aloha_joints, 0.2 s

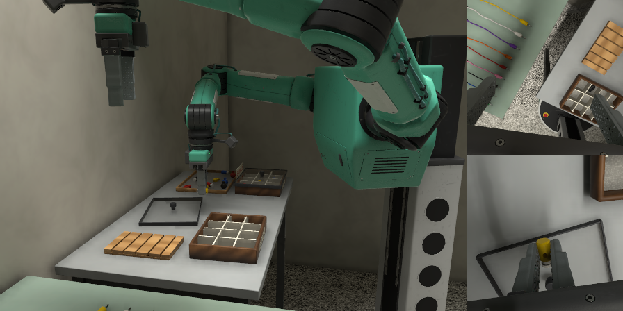R joints 99 28 -106 113 -87 77 -84, 491 -68 76, 0 -1 -100, 22 97 -1, 13. L joints 124 46 -103 79 111 -106 34, 623 342 374, 0 0 -100, 0 -100 0, 110. Torso joints 557. Camera 507 1000 419, -10 -97 -22, -99 10 -1
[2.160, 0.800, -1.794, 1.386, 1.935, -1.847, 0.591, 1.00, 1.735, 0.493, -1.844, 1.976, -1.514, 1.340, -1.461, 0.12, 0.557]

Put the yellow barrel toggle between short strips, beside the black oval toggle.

[2.160, 0.801, -1.794, 1.386, 1.935, -1.847, 0.591, 1.00, 1.712, 0.340, -1.813, 1.912, -1.508, 1.341, -1.343, 0.00, 0.557]
